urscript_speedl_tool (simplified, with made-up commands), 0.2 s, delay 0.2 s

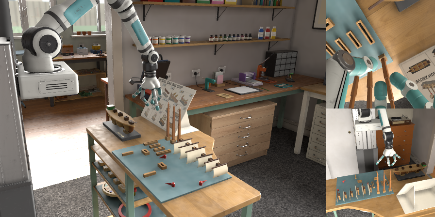R -59 467 1507, 2 100 8, 80 -6 60, 25, tips 0 -20 146, 112 -36 130, 12 17 147, -12 17 147, -111 -36 131. Base. Camera 703, 0 31 95, 100 -2 0

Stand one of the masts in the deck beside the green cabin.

speedl(in_tool([-0.220, 0.119, -0.051, 0.08, -0.07, -0.24]), a=5)
rq_move(213)
set_thumb([0.000, 0.000, 0.000])
set_index([0.000, 0.000, 0.000])
set_middle([0.001, 0.000, -0.005])
set_ring([-0.001, 0.000, -0.005])
set_little([0.000, 0.000, 0.000])
set_base([0.000, 0.000, 0.00])
